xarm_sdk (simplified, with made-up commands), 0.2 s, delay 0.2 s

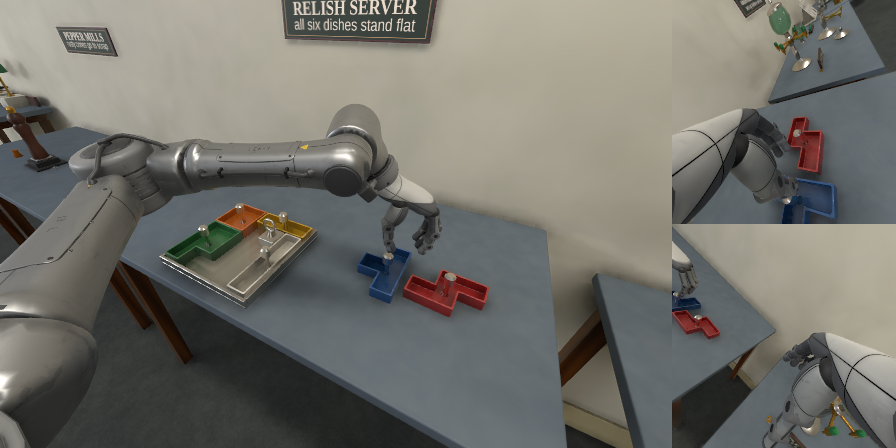R 378 -417 298, 0 0 -100, 100 0 0, 104, tips 9 -10 133, 25 112 135, 7 113 135, -11 113 131. L 564 -3 124, -1 1 -100, -36 93 1, 40, tips 14 -23 134, 25 -79 136, 7 -79 136, -11 -79 131. Base. Head 15 36. Camera 139 21 472, 78 21 -59, 26 -97 0
right.set_servo_cartesian([377.6, -417.2, 297.6, -179.8, -0.1, 90.0])
right.set_gripper_position(850)
right.move_thumb(8.8, -10.0, 133.1)
right.move_index(24.9, 112.2, 134.9)
right.move_middle(6.5, 112.7, 135.3)
right.move_ring(-11.4, 113.1, 131.3)
left.set_servo_cartesian([563.7, -3.3, 124.1, 179.4, -0.4, -158.7])
left.set_gripper_position(325)
left.move_thumb(14.0, -22.7, 134.0)
left.move_index(24.6, -78.7, 135.8)
left.move_middle(7.1, -78.5, 135.6)
left.move_ring(-11.0, -78.8, 131.0)
base.move(0.0, 0.0, 0.0)
head.move(14.9, 36.1)

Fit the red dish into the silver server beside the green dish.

right.set_servo_cartesian([377.6, -417.2, 297.6, -179.9, -0.1, 90.0])
left.set_servo_cartesian([569.5, -87.2, 96.0, 179.9, 0.0, -166.5])
left.set_gripper_position(330)
left.move_thumb(13.6, -22.1, 134.5)
left.move_index(24.7, -78.5, 135.7)
left.move_middle(7.0, -78.3, 135.6)
left.move_ring(-11.0, -78.2, 130.9)
base.move(0.1, 0.0, 0.0)
